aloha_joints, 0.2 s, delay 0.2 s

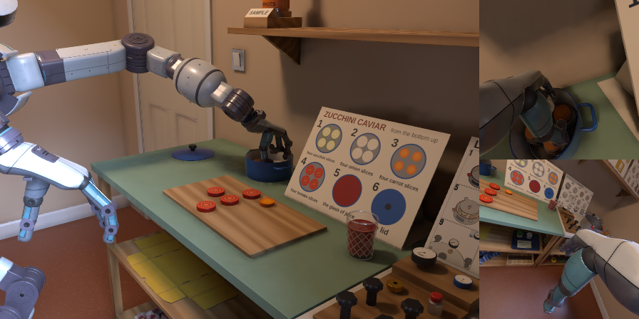R joints 51 135 -39 135 85 -17 40, 491 -490 185, 0 0 -100, 100 0 0, 119, tips 21 -14 152, 30 130 154, 6 130 155. L joints 134 32 -119 78 58 -59 106, 985 224 58, 18 -13 -98, -77 -64 -6, 34, tips 22 -21 139, 23 -96 140, 9 -54 92. Torso joints 331. Base. Camera 731 -1199 543, 8 95 -32, 100 -9 0
[2.333, 0.566, -2.070, 1.365, 1.019, -1.034, 1.842, 0.28, 0.022, -0.021, 0.139, 0.023, -0.096, 0.140, 0.009, -0.054, 0.092, 0.882, 2.356, -0.686, 2.363, 1.489, -0.300, 0.696, 1.00, 0.021, -0.014, 0.152, 0.030, 0.130, 0.154, 0.006, 0.130, 0.155, 0.331, 0.000, 0.000, 0.000]

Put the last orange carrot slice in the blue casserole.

[2.403, 0.562, -2.057, 1.412, 1.072, -1.051, 1.738, 0.28, 0.023, -0.021, 0.139, 0.023, -0.096, 0.140, 0.009, -0.054, 0.092, 0.881, 2.355, -0.687, 2.362, 1.488, -0.299, 0.695, 1.00, 0.021, -0.014, 0.152, 0.030, 0.130, 0.154, 0.006, 0.130, 0.155, 0.332, 0.000, 0.000, 0.000]
